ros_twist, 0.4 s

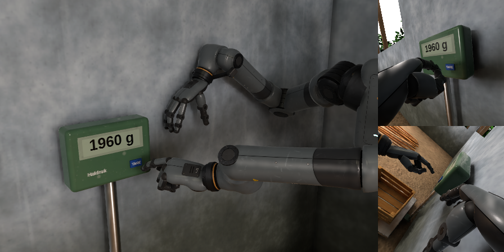R 384 -497 797, 0 0 -100, 100 0 0, 96, tips 17 -13 122, 29 106 123, 6 107 125, -18 107 121. L 555 -378 697, 6 -74 -67, -74 42 -53, 0, tips 36 -78 94, 30 -110 120, 6 -40 65, -13 -37 59. Camera 986 309 1055, -58 -78 -25, -80 60 -2

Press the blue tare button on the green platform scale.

right_twist: {linear: {x: 0.000, y: 0.000, z: 0.000}, angular: {x: 0.00, y: 0.00, z: 0.00}}
right_gripper: {position: 0.096}
right_thumb: {thumb_x: 0.000, thumb_y: 0.000, thumb_z: 0.000}
right_index: {index_x: 0.000, index_y: 0.000, index_z: 0.000}
right_middle: {middle_x: 0.000, middle_y: 0.000, middle_z: 0.000}
right_ring: {ring_x: 0.000, ring_y: 0.000, ring_z: 0.000}
left_twist: {linear: {x: -0.005, y: -0.083, z: 0.001}, angular: {x: 0.00, y: 0.00, z: 0.00}}
left_gripper: {position: 0.000}
left_thumb: {thumb_x: 0.000, thumb_y: 0.000, thumb_z: 0.000}
left_index: {index_x: 0.000, index_y: 0.000, index_z: 0.000}
left_middle: {middle_x: 0.000, middle_y: 0.000, middle_z: 0.000}
left_ring: {ring_x: 0.000, ring_y: 0.000, ring_z: 0.000}
